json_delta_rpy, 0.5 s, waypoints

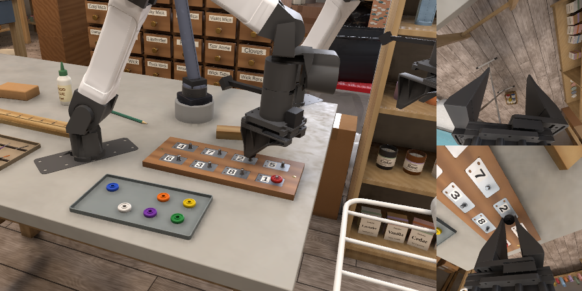R 274 -44 35, -3 1 -100, -24 97 1, 21. L 398 296 117, -4 3 -100, 8 100 3, 75. Camera 782 -509 388, -71 54 -45, 59 81 4

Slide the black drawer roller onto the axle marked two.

{"right": {"position": {"x": -0.1, "y": 0.7, "z": -8.3}, "rotation": {"roll": -1.1, "pitch": -0.8, "yaw": 0.8}, "grip": 0.22}, "left": {"position": {"x": 0.0, "y": -0.1, "z": 0.0}}}
